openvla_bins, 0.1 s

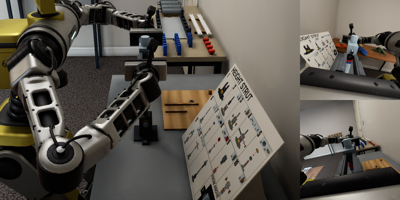R -14 -126 1057, -2 -46 89, 100 -1 2, 16. L -11 -167 1152, 2 50 -87, -100 1 -2, 19. Base. Camera 669, 0 -89 -46

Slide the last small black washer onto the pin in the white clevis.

128 128 128 128 128 128 1 127 128 126 127 128 128 1 128 128 128
